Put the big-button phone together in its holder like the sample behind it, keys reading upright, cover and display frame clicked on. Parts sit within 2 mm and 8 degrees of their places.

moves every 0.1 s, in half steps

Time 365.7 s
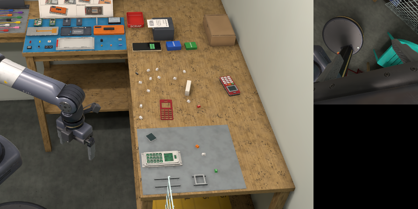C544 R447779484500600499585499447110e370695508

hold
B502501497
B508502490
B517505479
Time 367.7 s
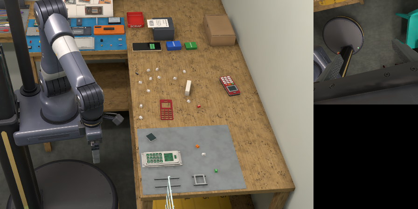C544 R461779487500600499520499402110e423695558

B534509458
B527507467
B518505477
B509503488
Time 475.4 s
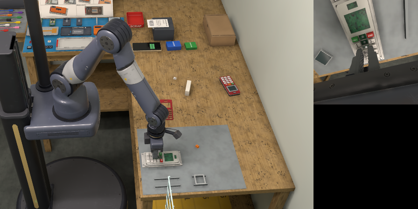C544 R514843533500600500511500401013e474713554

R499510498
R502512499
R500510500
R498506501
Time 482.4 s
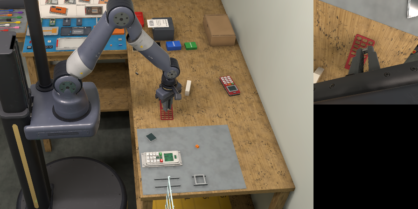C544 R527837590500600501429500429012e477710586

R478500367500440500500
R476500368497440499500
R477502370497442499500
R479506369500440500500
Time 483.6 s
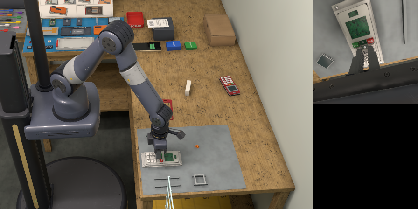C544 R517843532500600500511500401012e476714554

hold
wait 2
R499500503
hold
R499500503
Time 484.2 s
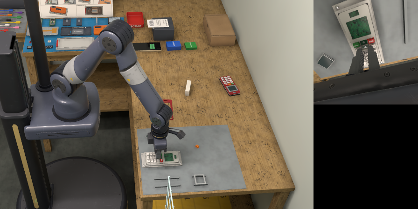C544 R517843533500600500511500401012e476714554

hold
hold
R498504501
R498508501
R498510501
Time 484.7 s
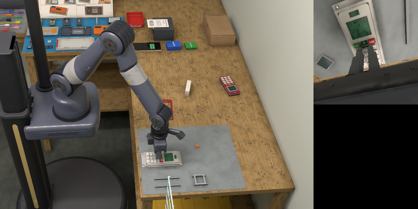C544 R517844533500600500511500401012e477714554

R500510500
hold
R500502500500500500505
hold
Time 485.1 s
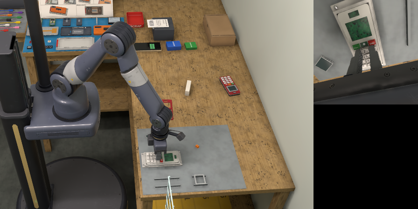C544 R517846533500600500511500401017e478715554

hold
R498492501
R498484501500502500500
R505474502500512500500
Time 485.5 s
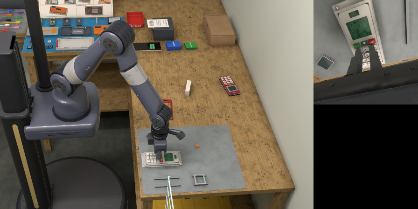C544 R517844533499600500509500400017e477714554

R514470507500526500506
R531474514500552500500
R545480521500574500510
R551488525500586500500
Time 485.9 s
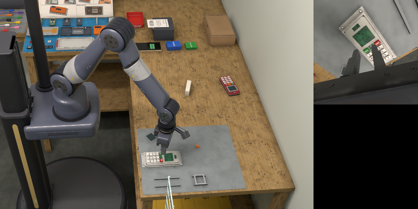C544 R525838537500600500467500406027e477713557

R554496526500590500503
R554500526500592500500
R554500526500592500500
R553502524500592500500
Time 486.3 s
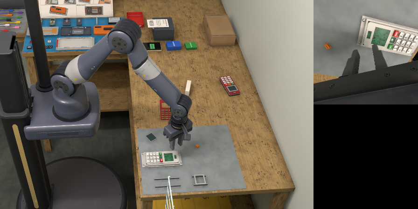C544 R537838542499600500414499449030e483717561

R553504524499592498500
R551508525499592498500
R554512526500592500500
R554518526500592500500
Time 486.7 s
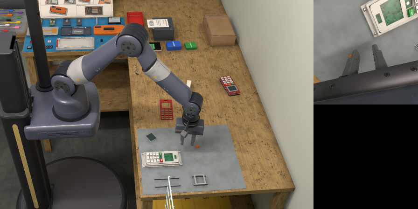C544 R549841548499600500401499514030e489722563

R551522525500590500500
R545520521500580500500
R536516516499562498500
R523510511499542498500
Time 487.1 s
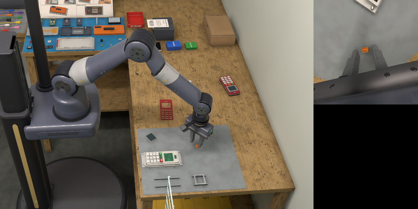C544 R558845552500600500422500563030e496730565

R511504506500526500500
R503502503
hold
hold
hold
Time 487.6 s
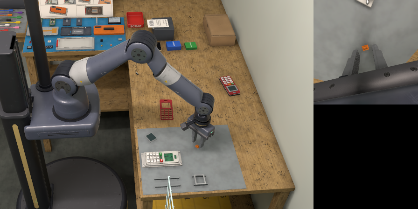C544 R560846552500600500428500569030e497731566

hold
hold
R497496499
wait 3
R499510498500502500490
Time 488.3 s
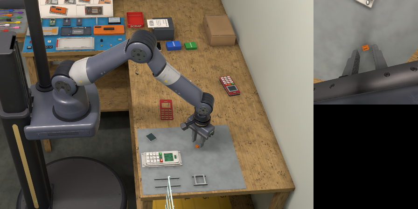C544 R559845552500600500427500569030e497731566

R499518498500504500500
R500518500
R498514501
R498508501
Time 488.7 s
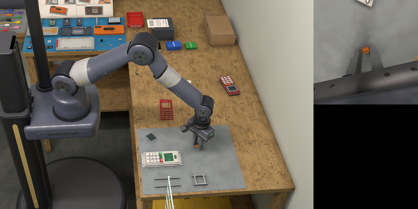C544 R560849552499600500429500570020e499733565

R497502499499500498489
hold
hold
hold
hold
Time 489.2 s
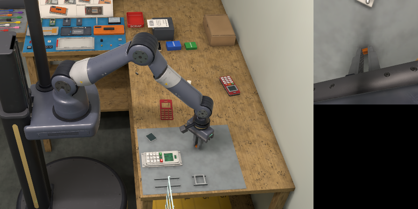C544 R560850552500600499429500570012e499733565

R498492501
R497484499502498499500
R492476497502488499500
R483470492500472500500
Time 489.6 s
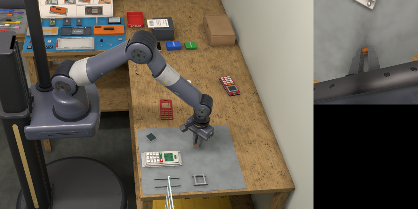C544 R558846552500600500424500565012e497731565

R469462486500448500500
R458460480500426500500
R451466474500414500500
R449476475500408500500
